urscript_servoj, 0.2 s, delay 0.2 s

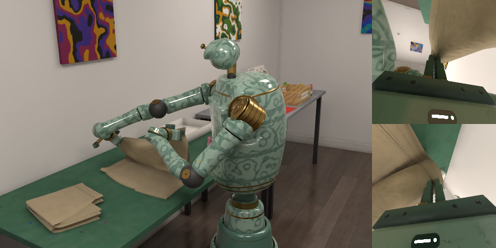R joints 84 10 -109 19 103 -129 21, 576 -422 143, -31 -79 -53, 69 -57 45, 7. L joints 44 -1 -57 94 -104 85 -84, 265 -189 236, -62 -76 -20, 78 -63 -1, 4. Torso joints 341. Base. Camera 443 1526 764, -11 -96 -27, -99 13 -3
servoj([1.4585, 0.1781, -1.9064, 0.3345, 1.8062, -2.2549, 0.3666]) # right
rq_move(238) # right
servoj([0.7744, -0.0196, -0.9885, 1.6463, -1.8095, 1.4791, -1.4607]) # left
rq_move(245) # left
set_torso([0.341])
set_base([0.000, 0.000, 0.0000])

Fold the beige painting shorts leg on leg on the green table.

servoj([1.4547, 0.1959, -1.9283, 0.4038, 1.7899, -2.1969, 0.3958]) # right
rq_move(237) # right
servoj([0.7684, 0.0293, -0.9949, 1.6239, -1.7961, 1.4993, -1.5330]) # left
rq_move(255) # left
set_torso([0.342])
set_base([0.000, 0.000, -0.0001])
